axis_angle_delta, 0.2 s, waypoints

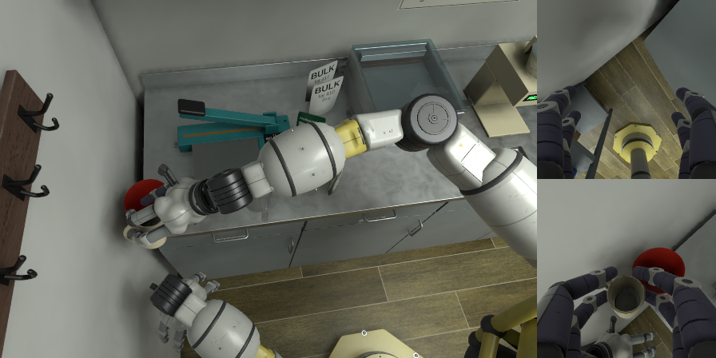R 1054 -6 1085, 69 29 -66, 2 -92 -39, 29, tips 29 -30 231, 29 24 229, -29 47 234, -29 -49 234. L 875 137 704, 0 0 -100, 0 -100 0, 202, tips 29 117 235, 29 -117 234, -29 -117 234, -29 117 234. Camera 602 166 2019, 19 -42 -89, -88 -48 4

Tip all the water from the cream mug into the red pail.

right position: 0.6 0.2 0.1; rotation: 0.06 0.09 -0.99 2.1; gripper: 2.9; thumb: 0.0 0.0 0.0; index: 0.0 0.0 0.0; middle: 0.0 -2.4 -0.6; ring: 0.0 2.7 -0.6
left position: 0.0 0.0 0.0; rotation: -0.64 -0.77 -0.09 0.1
